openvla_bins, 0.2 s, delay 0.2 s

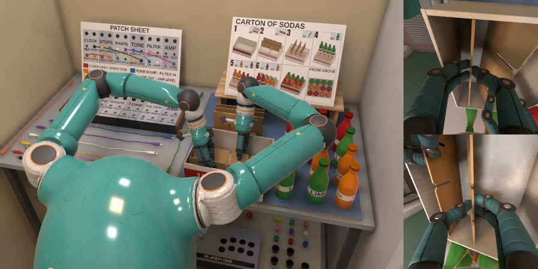R 130 71 1262, -9 95 31, 26 -28 93, 0, tips 0 -4 145, 12 10 146, -12 10 146. L 32 93 1233, 31 83 46, 29 -54 79, 0, tips 0 7 143, 12 -7 145, -12 -6 146. Base. Camera 955, -2 -78 -63

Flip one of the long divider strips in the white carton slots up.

131 121 134 155 132 122 1 128 128 128 128 128 128 128 128 128 128 124 125 128 128 128 0 128 128 128 128 128 128 128 128 128 128 128 128
